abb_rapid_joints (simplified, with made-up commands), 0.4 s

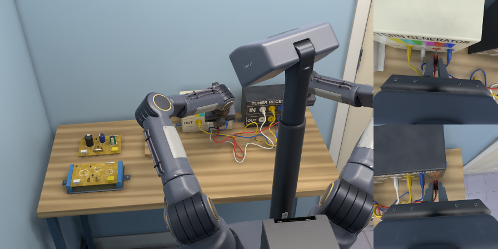R joints 29 57 52 78 -83 54 -138, 671 -226 101, 48 0 -88, 0 -100 0, 11. L joints 7 65 41 74 -87 55 -119, 669 60 65, 48 0 -88, 0 -100 0, 11. Torso joints 539. Base. Camera -735 232 1165, 79 -3 -61, -7 -100 -4
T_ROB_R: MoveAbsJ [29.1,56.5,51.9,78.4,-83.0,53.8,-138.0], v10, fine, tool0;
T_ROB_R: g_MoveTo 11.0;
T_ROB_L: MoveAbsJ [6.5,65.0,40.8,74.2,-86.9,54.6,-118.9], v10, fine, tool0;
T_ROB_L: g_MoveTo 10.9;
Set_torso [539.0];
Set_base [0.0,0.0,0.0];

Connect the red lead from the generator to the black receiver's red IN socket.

T_ROB_R: MoveAbsJ [27.4,58.5,51.5,73.8,-82.2,54.6,-140.8], v50, fine, tool0;
T_ROB_R: g_MoveTo 5.6;
T_ROB_L: MoveAbsJ [5.7,67.0,40.7,69.5,-85.9,54.7,-122.1], v50, fine, tool0;
T_ROB_L: g_MoveTo 5.7;
Set_base [0.1,0.0,0.0];
